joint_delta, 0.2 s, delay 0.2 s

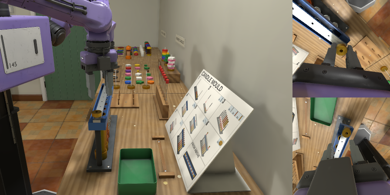R joints 134 24 49 97 105 85 -113, 500 -110 258, -1 0 -100, -65 -76 0, 44. L joints 154 48 31 134 -41 -75 130, 368 205 211, 0 0 -100, -77 64 0, 29. Torso joints 764. Base. Camera 826 -711 498, -27 90 -35, 95 30 2

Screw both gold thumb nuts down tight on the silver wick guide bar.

R500499500499500501499500 L484499497502477515503489
